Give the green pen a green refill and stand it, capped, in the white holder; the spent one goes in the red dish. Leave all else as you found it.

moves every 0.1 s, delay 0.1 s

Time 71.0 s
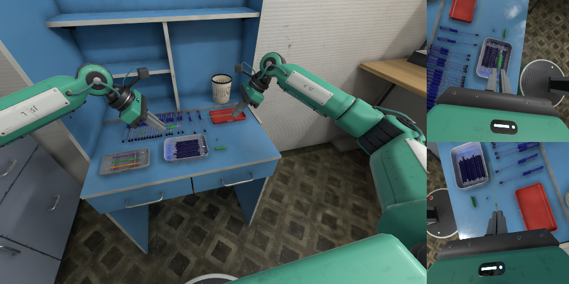C545 R521604398448585495493501600001e610577332 L457590357555583514525500403007e361561285

R520520548501512497500 L466471477
R517517541501510497500 L463469474
R513512531502507497500 L462467473e480487470
R509508521502505498500 L461467472e480486467
R504504511501503499500 L460466472
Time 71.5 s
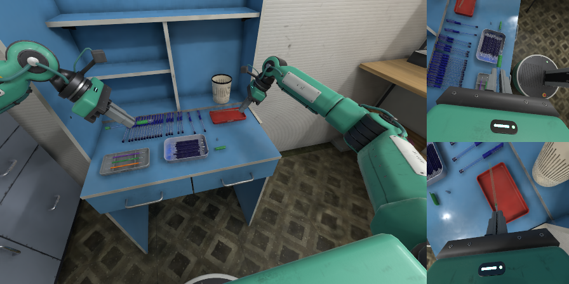C545 R529612417451587503508501600001e604578335 L440577347554583515525501403007e352556273

R501501503 L461467473499500501500
L466471476
L472475479
L479482484
L485487489
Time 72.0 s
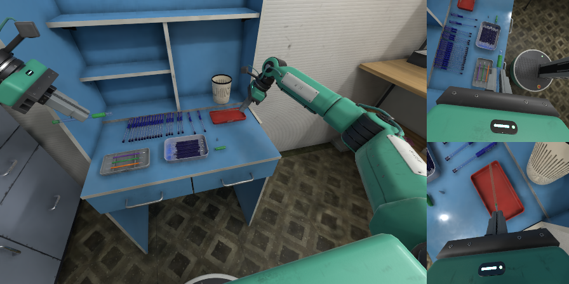C544 R530613419452587505510500600001e603578336 L422561334554583514525500403007e343551256

L492493495
L498497498
hold
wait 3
R501507501500501500500
R501515503500502500500
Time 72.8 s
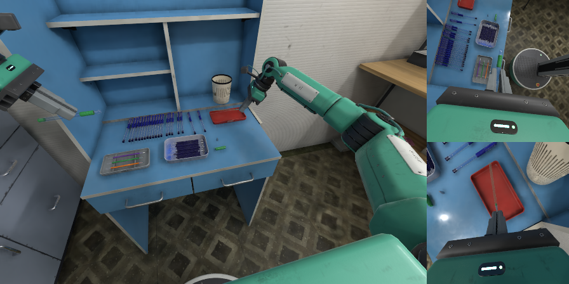C544 R530613419452587505510500599001e603578336 L419560333554583514525500403007e343551254

R502519504500503500500
R502516504501503500500
R501510501
hold
hold
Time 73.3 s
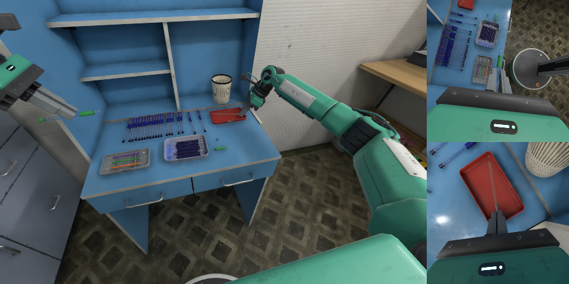C544 R530621420452587507514500599001e603581335 L419560333554583514525500403007e343551254

hold
hold
hold
R500498499
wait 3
R500499499500500500514
hold
hold
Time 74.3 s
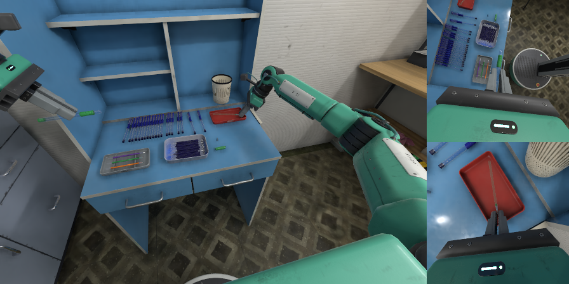C544 R530621420452587507514500599015e603581335 L419560333554583514525500403007e343551254

hold
hold
hold
R500494499
R500485499
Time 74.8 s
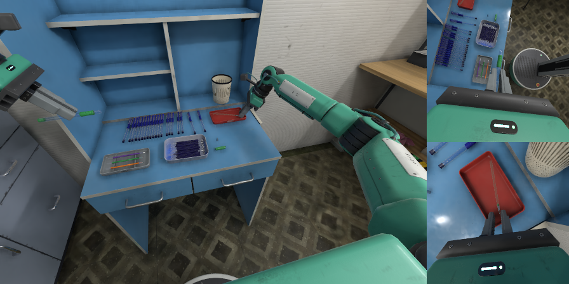C544 R530621420452588507514500599015e603581335 L419560333554583514525500403007e343551254

R499474499
R496463497500499500500
R488461490500498500500
R476467482500497501500
R464479474500495502500
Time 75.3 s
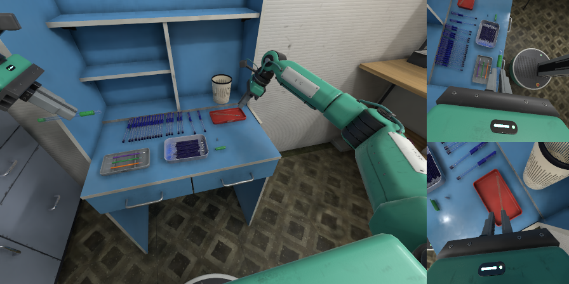C544 R525605417451587506511500599015e602575337 L419560333554583514525500403007e343551254

R455489468500494502500
R451496465500493502500
R450499463500493502500
R450499463499493502500e483503507
R450499464499493502500
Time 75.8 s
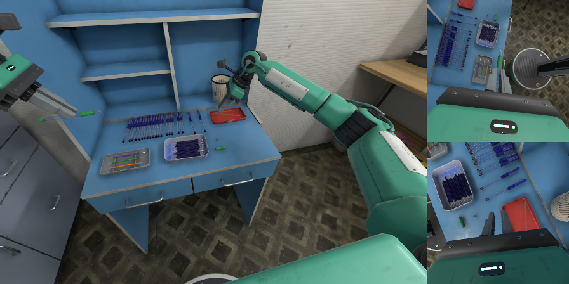C544 R500602399448586500500500600015e597576339 L419560333554583514525500403007e343551254

R450498465500493502500
R450498463500493503500
R451498463500493503500
R451498464500493502500
R451499464500493502500
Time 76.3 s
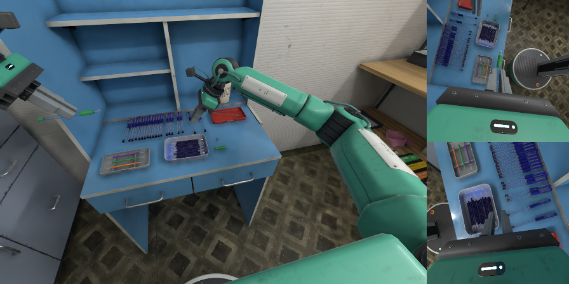C544 R477601383446584494489500599015e587578342 L420559333554583514525500403007e343551255

R450499464499493502500
R451499464499494502500
R451499464500495502500
R455499466500496502500
R460500470
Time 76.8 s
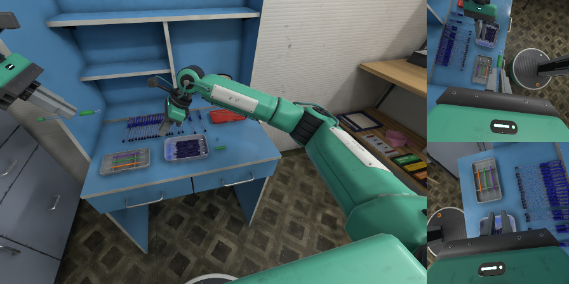C544 R450601365445582487478500597015e569579346 L420560333554583514525500403007e343551254

R468500477
R477500483
R487500490
R496499495
hold
